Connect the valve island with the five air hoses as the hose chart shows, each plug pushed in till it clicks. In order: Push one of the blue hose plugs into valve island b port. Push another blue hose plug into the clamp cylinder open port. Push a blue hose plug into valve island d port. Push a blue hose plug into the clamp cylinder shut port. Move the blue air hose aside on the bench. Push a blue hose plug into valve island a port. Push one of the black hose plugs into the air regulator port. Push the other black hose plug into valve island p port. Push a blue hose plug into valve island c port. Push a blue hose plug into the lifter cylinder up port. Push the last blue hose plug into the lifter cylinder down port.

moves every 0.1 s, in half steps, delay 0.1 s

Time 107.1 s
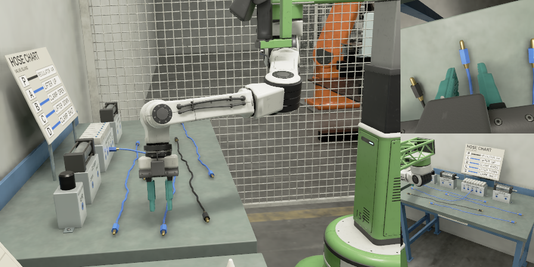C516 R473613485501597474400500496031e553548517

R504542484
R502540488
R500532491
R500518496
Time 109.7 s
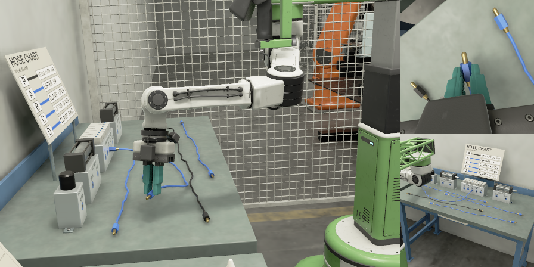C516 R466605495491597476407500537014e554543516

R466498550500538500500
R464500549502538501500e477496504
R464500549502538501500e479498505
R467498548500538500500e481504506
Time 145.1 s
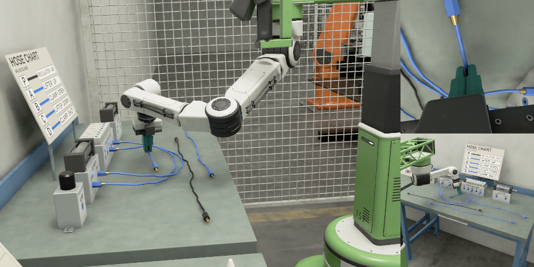C516 R448614610493598520405500468005e511565544

R488528493468518492500
R490532492469516494500
R494532494480512496500
R497528496489506499517
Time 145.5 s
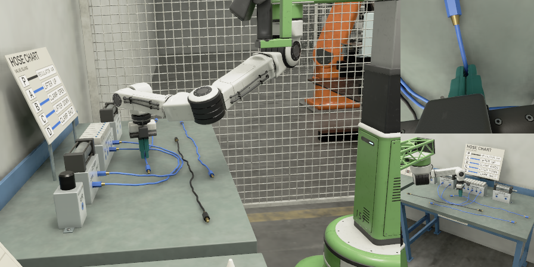C516 R445621609501600499402500480005e502560550

R500518500
hold
R500500500
hold
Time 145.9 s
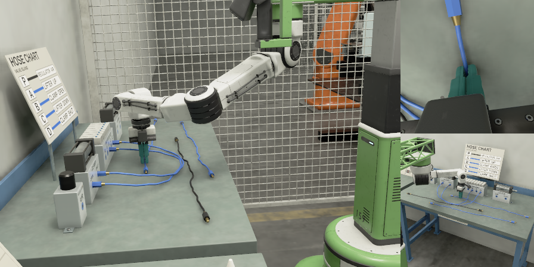C516 R445624609501600496402500481006e502560551

hold
hold
hold
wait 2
R500466496500500500510
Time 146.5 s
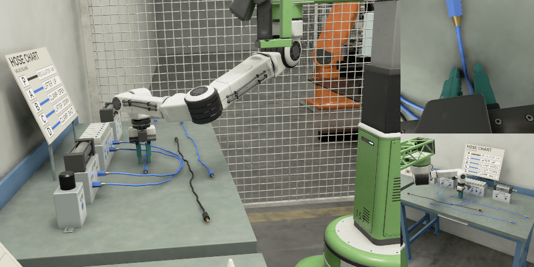C516 R445624609501600496402500481022e502561551

R502436488496500498500e493462487
R507436458483504498500e491446484
R511458433472508496500e497450480
R512478424472508496500e504462480
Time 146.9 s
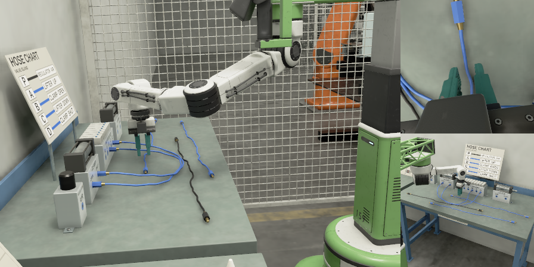C516 R446613603502599488401500483032e501551548

R510492432477506496500e504470484
R507498458486504497500e503484490
hold
hold
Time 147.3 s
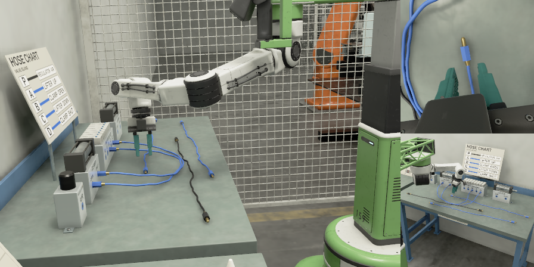C516 R448612592504597475401500487032e502548545

hold
R500516491
R502532483
R503544481
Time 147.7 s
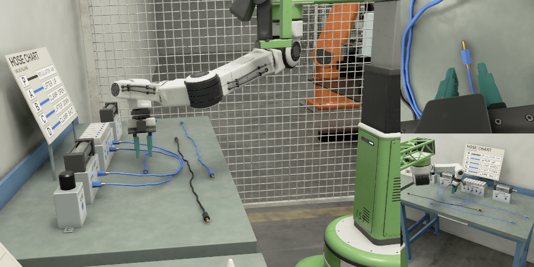C516 R448615590504597475401500487032e503549545

R504546484497500501500
R502538488
R502526492
R500514496
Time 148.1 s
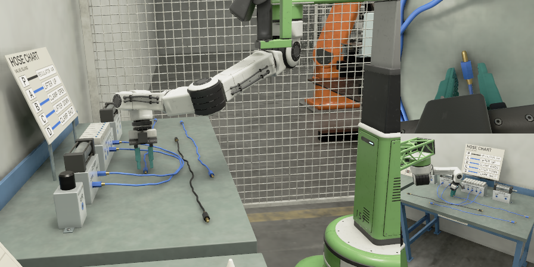C516 R449623587503596474401500487032e505554545

hold
hold
R500498500500500500468
hold
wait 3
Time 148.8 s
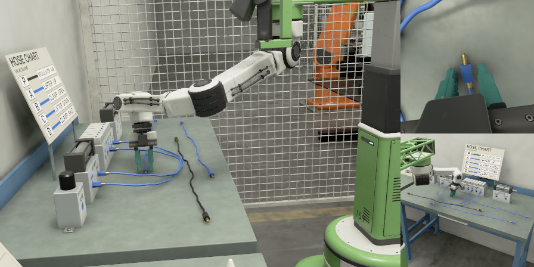C516 R449624587503596474401500487030e505554545

hold
hold
hold
hold
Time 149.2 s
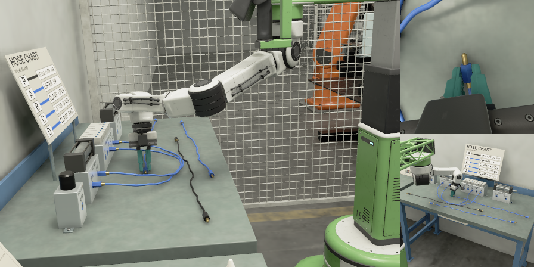C516 R449624587503596474401500487015e505554545

hold
R499478506500506500500e497482496
R498456512500514500500e493468496
R497452514500526500500e494466494
R498462512501534498500e497472494
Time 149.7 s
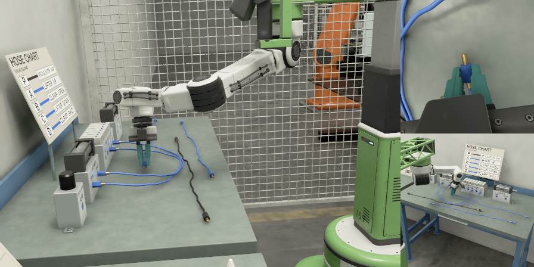C516 R448617589500596473400500497015e504549544

R496466511500536500500e499476493
R493468512500536500500e498476495
R491472513500538500500e497476496
R490476515500538500500e496478498
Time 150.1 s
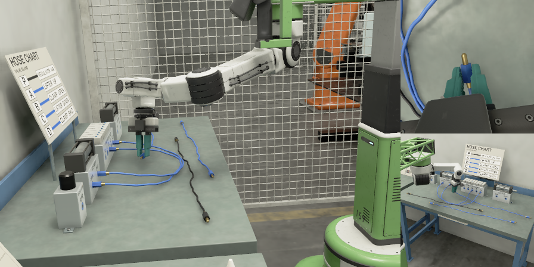C516 R447610591494596474403500524015e503544543

R489478519500536500500e496480500
R488480521502536501500e495480502
R484482521502538501500e494482503
R484486521500538500500e496492503
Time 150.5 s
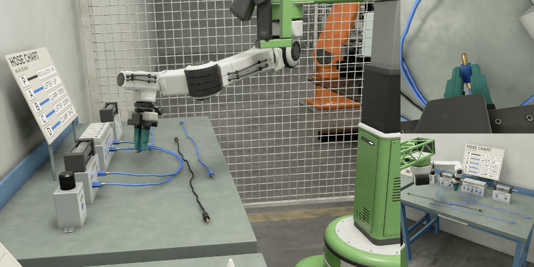C516 R444606595487596477413499550015e502540543

R483490523500538500500e495494504
R483492523500536500500e491490509
R483496523500536500500
R480496523500538500500
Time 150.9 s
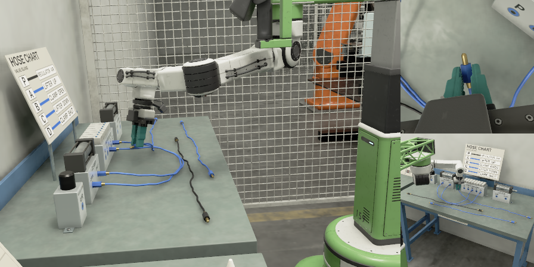C516 R440605600481596482430500571015e500538545

R480498523502538501500
R480502523502536501500
R479506522500536500500
R477506522500538500500e492500510
